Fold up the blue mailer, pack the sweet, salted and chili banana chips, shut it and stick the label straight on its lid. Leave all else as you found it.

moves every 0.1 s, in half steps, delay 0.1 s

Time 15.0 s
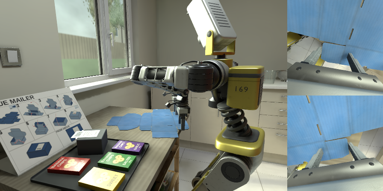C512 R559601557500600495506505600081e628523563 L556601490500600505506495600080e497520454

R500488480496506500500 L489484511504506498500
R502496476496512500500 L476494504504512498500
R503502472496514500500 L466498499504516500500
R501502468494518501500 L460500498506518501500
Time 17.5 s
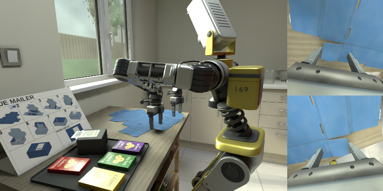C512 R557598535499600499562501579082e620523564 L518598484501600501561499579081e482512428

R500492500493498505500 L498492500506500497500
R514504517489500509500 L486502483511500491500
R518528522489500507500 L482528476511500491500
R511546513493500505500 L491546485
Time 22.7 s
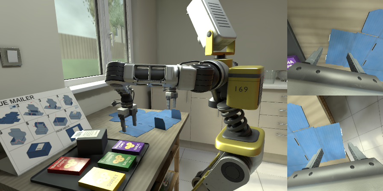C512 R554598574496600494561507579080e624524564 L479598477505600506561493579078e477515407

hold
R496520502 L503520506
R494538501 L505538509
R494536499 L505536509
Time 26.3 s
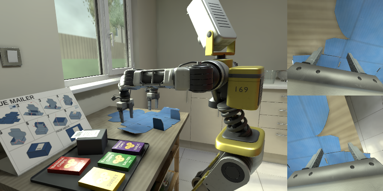C512 R518598572495600494561507579080e588528556 L472597513504600505560493579078e489525443

R491520489 L494520497500502500500
R484536480500502500500 L490536495
R486532483 L494534499500502500500
R491518489 L502520504
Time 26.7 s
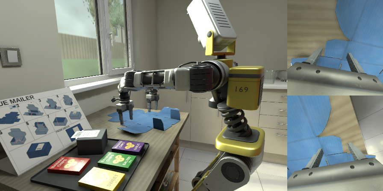C512 R516603569495600494561507579080e586531555 L471602512505600505561493579078e490528443

R493506489 L509506511
R489502485 L513502515
R487496485 L513494515
R491488489 L509486511
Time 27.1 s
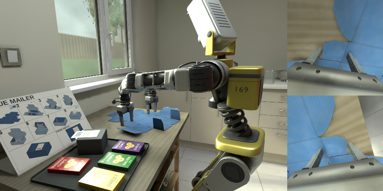C512 R514604568496600495562507578081e585531554 L472604514504600505562493579079e491529445

R491478489 L509478511
R491474487 L513476513
R488476483500498500500 L515478516500500500500
R486480481502498496500 L516480518498500502500
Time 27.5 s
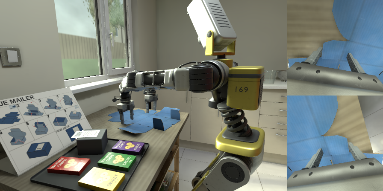C512 R514599567496600496562505578082e584528554 L473599515503600504561495579080e492526446

R484482480504498496500 L518482520496502504500
R486486483502498498500 L517484516498502502500
R500492500496500504500 L502492500504502496500
R514504517489500509500 L488504481511502491500
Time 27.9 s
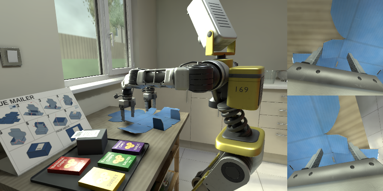C512 R512595565500600501562499579081e582526553 L474595517499600500561501579079e493524448

R518528524489500507500 L482528476509500491500
R511546515493500505500 L489546485507498495500
R496540496 L502540502
R489516485 L509520513
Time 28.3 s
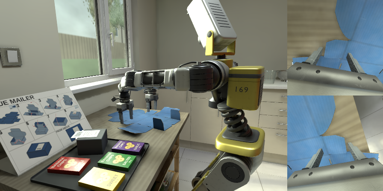C512 R515601569496600495562507578080e585530555 L472601513504600505561493579078e490527444

R488492483498498502500 L511504513
R489476487493500505500
R486462483485500513500
R484456478476500518500e519488512
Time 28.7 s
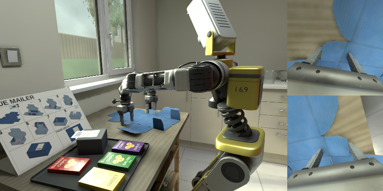C512 R513600566493599492562511578081e586530555 L472603514504600505561494579079e491529445

R480458474474498522500
R475464467474498522494
R473476463474500520500
R473488465476500518489
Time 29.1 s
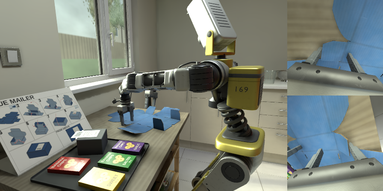C512 R509591561480595475558533575081e589529557 L473603515504600505561494579079e491529445

R475498467476500518500
R475504469474500520495
R479514472474500520500
R482520476476500518500
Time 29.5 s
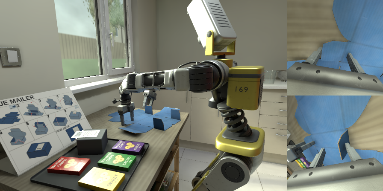C512 R504591554467585458552553567065e590535556 L473603515504600505561493579079e491529445

R488524483483500514500
R491526489487500511500 L500498502
R495520493491500507500 L503488506504500498500
R498514498496500504500 L507476511507500495500
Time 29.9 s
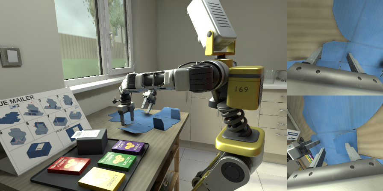C512 R501595551460576449547565560065e590540555 L473603515504600505561493579078e491529446

R500510498498500502500 L513464515515502487500e486480483
L514458519524502482500
L520458526526500480500
L523464530524500480496
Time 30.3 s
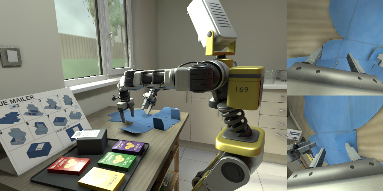C512 R501596551459574448546567559064e590541554 L475595517513598518560478577079e487525440

L527476535524500480500
L527488535524500480494
L527500533524500480500
L525506533526500480495
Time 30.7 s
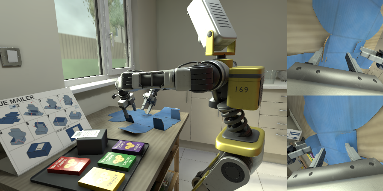C512 R501596551459574448546567559064e590541554 L480590524526591534556458571070e486528437

L519516528526500480500
L514520523522500482500
L510524517517500486500
L509524513513500489500
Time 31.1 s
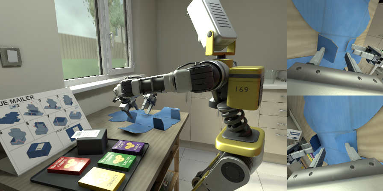C512 R501596551459574448546567559064e590541554 L484593529537580547549441563065e487535436

L505518507507500495500
L502510502502500498497
hold
hold
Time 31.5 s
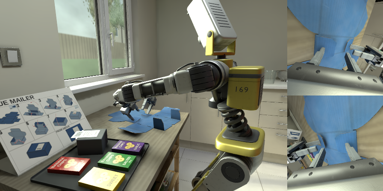C512 R501596551459574448546567559064e590541554 L486596531540575552547434559065e487539436

hold
hold
hold
hold
L500506500500500498500
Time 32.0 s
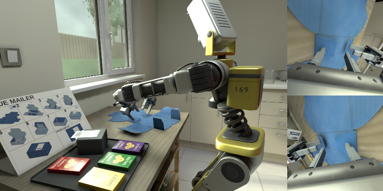C512 R501596551459574448546567559064e590541554 L486596531540575552547434559062e487539436

R502506500500500498500 L496506498
R513482513507500495500 L486482483496500502500
R525456531513500489504 L473454467489500509506
R534434546524500482500 L466434456476500520500
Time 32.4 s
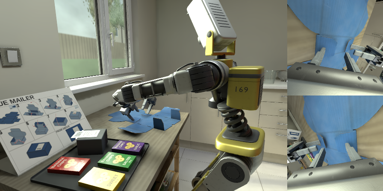C512 R503594553461577450548564561065e592538556 L483594528540577550547436561063e485535433

R542432546535500473460 L470432453463500529510
R561440530541500468460 L497438449457500532500
R582448506542500466460 L533450449456500534500
R597466477533500473465 L560476462463500531500e512426521
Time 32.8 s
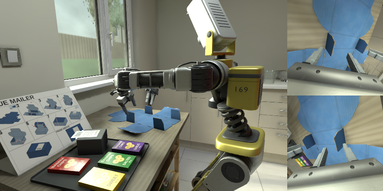C512 R514580560478593472558536574027e598523561 L481580518522594528558465574078e483518433

R603484452524500480500 L576502479470500523500e521452534
R607500436515500487500 L583520494476500518500
R604508428509500491500 L582532502481500514503
R602510424507500493500 L572546507485500511500
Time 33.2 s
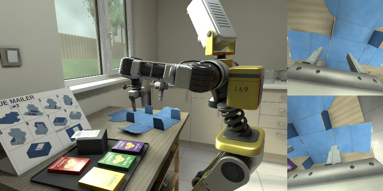C512 R536577550490599489561515578000e615519564 L497581514505600507561491579078e489511441

R600512421507498493500e562492500 L557562510489500507500
R596522419507498493500 L537576510494500503500
R585536416505500492500 L519580510
R563558414505500492500 L507552507
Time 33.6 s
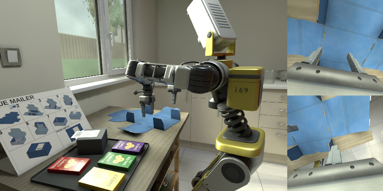C512 R554580535494600494561508579000e625518564 L507593516500600500561500579081e493516448

R540570420505500494500 L502520502
R521550448
R508520479
hold
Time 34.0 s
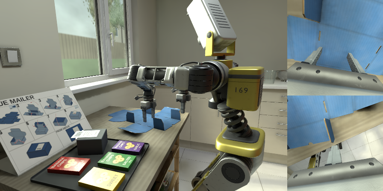C512 R564592520497600498562503579000e622523564 L508599516500600500561500579081e494520450

hold
hold
R498510502 L502514500
R498522504 L506528501
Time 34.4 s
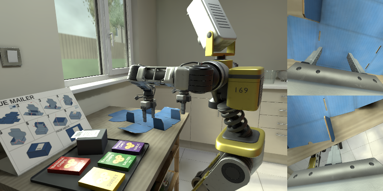C512 R564592519497600497562504579000e622523564 L508600517500600500561500579081e494520450

R498526504 L506528501
R495522506 L502518500e505502507
R487506511 L500514500e505498507
R480488516 L500518500e504506504
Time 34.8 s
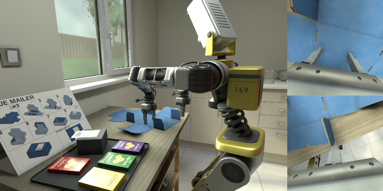C512 R563597520497600497562504579000e621525564 L509604517500600500561500579081e495522451

R476470518 L500522500e502514502
R470458523500500500500 L500524498500502500500e500516500
R461458530 L500526498
R454460538
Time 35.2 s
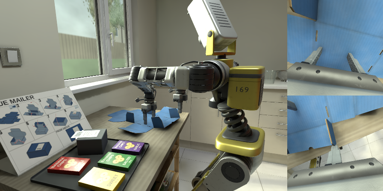C512 R558589524498600497562504579000e619521564 L509604517499600501561500579080e496522451

R450470541
R443480545
R443494545
R448508543
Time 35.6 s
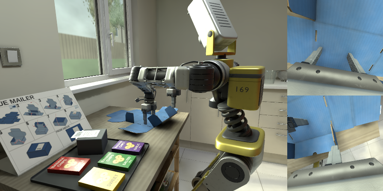C512 R547583532498600497562504579000e614519564 L509604517499600501561500579081e495522451

R456518538
R465518533
R469490531502500500500e480486496
R464458537502500502500
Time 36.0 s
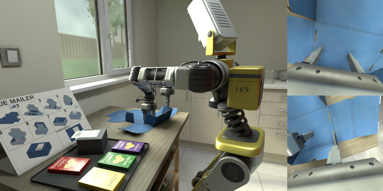C512 R540583539498600498562503579000e609519563 L509604517499600501561500579081e495522451

R436458554505500507500
R413484572507500509500
R400502579509500511500
R398506580509500513500
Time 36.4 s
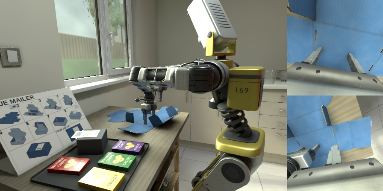C512 R523577553492600502562503579000e599517561 L509604517500600501561500579081e495522451

R400510581509500513500
R402520579509500511500
R415538566509500509500
R431558547507500509500
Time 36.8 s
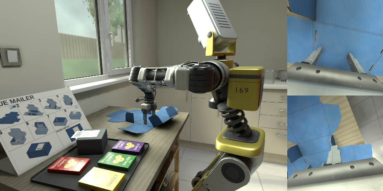C512 R503581568485598508561503579000e583521554 L509604517500600501561500579081e495522451

R459578526
R485586509504500504500
R502560496
R511522491
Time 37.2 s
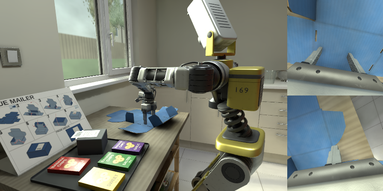C512 R499596571481598510561504579000e578529551 L509604517500600501561500579081e495522451

R515498487
R517490486502500500500
R519476488504500504500
R522466484504500504500
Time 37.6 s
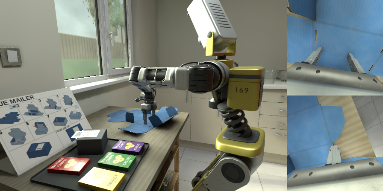C512 R503593568480597512561503579000e584527555 L509604517500600501561500579081e495522451

R528462477504500504500e544464522
R535464471504500504500e548468523
R543470468503500506500
R548482465503500506500
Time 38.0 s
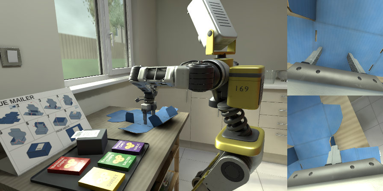C512 R511585562475596515561503579000e595521559 L509604517499600501561500579081e495522451

R546490464504500504500
R544500466504500504500
R537508471
R528514477502500502500
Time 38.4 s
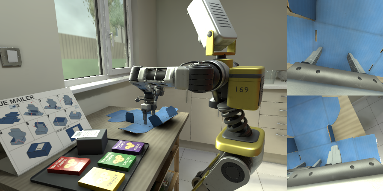C512 R520584554471594518561503579000e604520562 L509604517500600501561500579081e495522451

R519520486
R511522493
R502514498
hold
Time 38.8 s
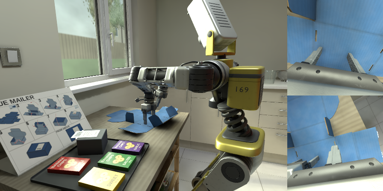C512 R523587552471594519561503579000e606521563 L509604517500600501561500579081e495522451

R498502500
hold
R494498503
R476478520
R454456536
R435458548495498493500
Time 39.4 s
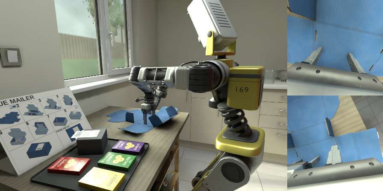C512 R520584554471594519561503579000e603520562 L509604517500600501561500579081e495522451

R424476553489496487500 L502528496
R426494553489494485500
R433508548489494487500
R438522542493496489500
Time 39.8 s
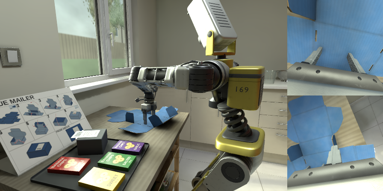C512 R507579564478597512559503581000e591519558 L509604517499600501561500579081e495522451

R440544538
R453564530500498500500
R476580516502498502500
R498574502
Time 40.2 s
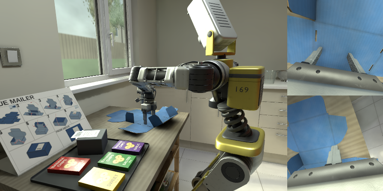C512 R494588571482598508557504582000e573527546 L509604517499600501561500579081e495522451

R511546495
R515514493502502502500
R515496489
R517484490502500502500
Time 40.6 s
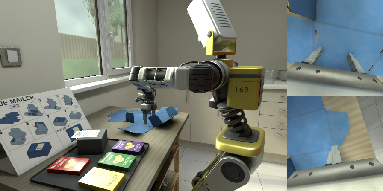C512 R497596570480598509558504582000e577529550 L509604517499600501561500579081e495522451

R521474488504500502500e540472526
R528468483504500504500e545470531
R537464475504500504500e549468531
R547470468502500502500 L500528496
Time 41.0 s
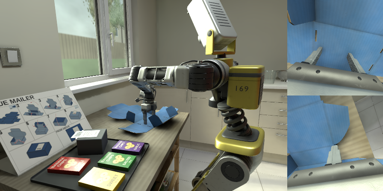C512 R500589568477596513557503582000e583524554 L509604517500600501562500579081e495522451

R554478463502500502500
R558492462502500502500
R556504463502500502500
R550514467502498502500
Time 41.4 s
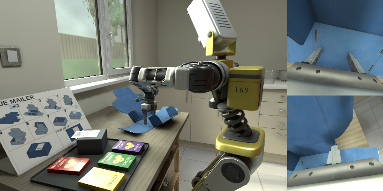C512 R510582561472595516557503582000e596519560 L509604517500600501562500579080e495522451

R541520472
R530524479500500500500
R519530488
R511530495
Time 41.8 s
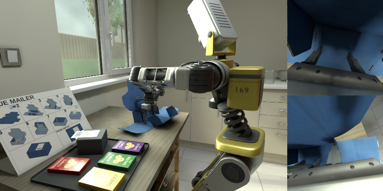C512 R519584554468593518557504582000e605519562 L509604517499600501562500579080e495522451

R506528501
hold
hold
hold
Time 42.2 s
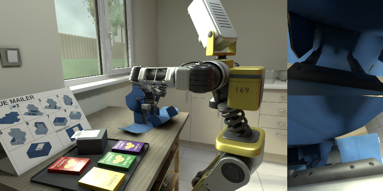C512 R521584553469593517557504582000e606520562 L509604517499600501562500579080e495522451

L503486494498498498500
L507444493498496498500
L506410497500492500500
L507406493500486500510
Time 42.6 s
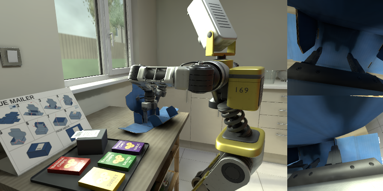C512 R520584553469594517557504582000e606520562 L510596516500600500560500580081e494516449

L512422479500462500500
L516444461500436498516e485444466
L517462453500422498500
L515472453498416500500
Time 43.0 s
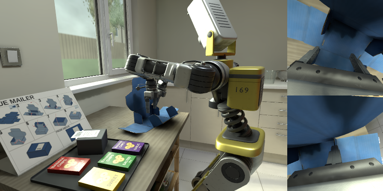C512 R520584553469594517557504582000e605519562 L513580510500600501530499595099e491504443

L512486455498416500500
L508496459498416498500
L504504460500416498500e495474473
L504506460500416500500
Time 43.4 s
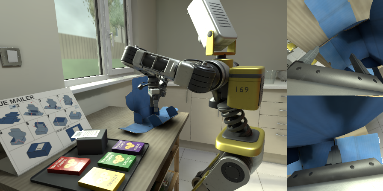C512 R520584553469594517557504582000e605519562 L516577500500600500469500595099e489498436

L504510460498418500500
L504520464498424498500
L498552480500450500500
L492576497500478500495
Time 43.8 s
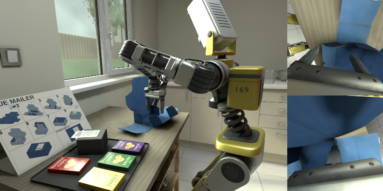C512 R520584553469594517557504582000e605520562 L517579492500600500426500567099e488495433

L485550511
L476506518498500500492
L472482521500500500500
L472480521500500500494
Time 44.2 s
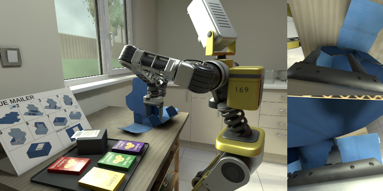C512 R520585553469594517557504582000e605520562 L513587494500600500419500559086e488500434

L468484523
L463490529500500500493
L461498530e503506510
L459506530502500502500e505508515
